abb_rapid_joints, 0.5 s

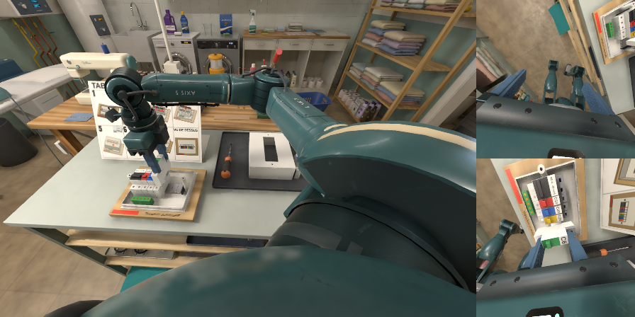R joints 87 35 -81 96 -92 97 19, 479 -139 155, 0 1 -100, 66 -75 -1, 44. L joints 119 45 -84 116 -59 104 -105, 341 161 326, 0 0 -100, 0 -100 0, 110. Torso joints 363. Base. Head -45 44. Camera 87 -58 494, 51 -51 -70, -71 -71 0
T_ROB_R: MoveAbsJ [86.9,34.9,-81.2,95.8,-91.6,96.6,19.3], vmax, fine, tool0;
T_ROB_R: g_MoveTo 43.8;
T_ROB_L: MoveAbsJ [118.8,45.4,-84.0,115.9,-59.4,104.0,-104.6], vmax, fine, tool0;
T_ROB_L: g_MoveTo 110.0;
Set_torso [363.1];
Set_base [0.0,0.0,0.0];
Set_head [-45.1,44.3];

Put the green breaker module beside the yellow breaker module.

T_ROB_R: MoveAbsJ [81.8,34.8,-83.9,95.2,-96.4,91.2,18.5], vmax, fine, tool0;
T_ROB_R: g_MoveTo 34.3;
